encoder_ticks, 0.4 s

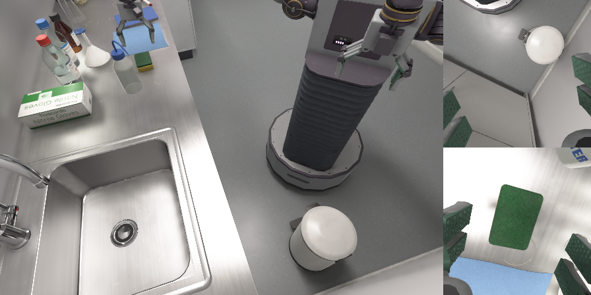R joints -7 127 -18 67 -44 77 -76, 471 -763 1018, 14 -2 -99, 73 -68 12, 98. L joints 131 26 -101 89 -54 98 -118, 505 46 1123, 0 0 -100, 0 100 0, 112. Torso joints 194. Camera 1086 -17 1529, -48 -32 -82, -47 88 -6
1968,3491,1847,2812,1553,2919,1178,98,3533,2346,901,3062,1432,3168,708,112,194

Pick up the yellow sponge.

1929,3452,1834,2848,1539,2834,1183,94,3532,2347,901,3064,1431,3166,708,112,195
